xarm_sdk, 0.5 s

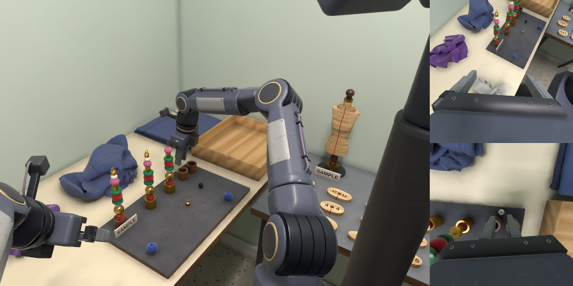R 515 -566 852, 17 0 -99, 0 -100 0, 26. L 441 -32 1028, 18 -63 -76, -96 -27 0, 110. Camera 35 284 1489, 33 -80 -51, -91 -40 3
right.set_servo_cartesian([514.7, -565.8, 852.1, -179.8, -9.8, -0.1])
right.set_gripper_position(202)
left.set_servo_cartesian([441.4, -32.1, 1027.7, 179.8, -40.8, -74.1])
left.set_gripper_position(850)

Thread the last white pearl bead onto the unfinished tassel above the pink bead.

right.set_servo_cartesian([521.5, -565.4, 836.4, -180.0, -10.0, 0.0])
left.set_servo_cartesian([441.3, -32.1, 1027.8, 179.8, -40.8, -74.1])
